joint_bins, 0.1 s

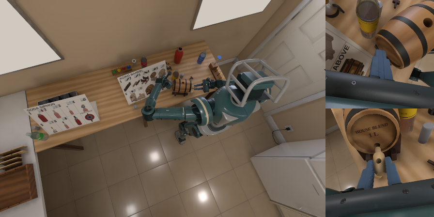R joints 27 46 -76 118 -155 21 12, 333 2 88, 34 79 -50, 92 -39 0, 23. L joints 67 70 -91 109 -77 42 -46, 429 221 150, 19 -58 -79, -95 -31 0, 0. Torso joints 487. Base. Camera -90 590 1380, 25 -17 -95, -36 -93 7

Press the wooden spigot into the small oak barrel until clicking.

123 126 134 127 133 130 120 0 123 127 126 126 125 121 127 0 129 128 128 128
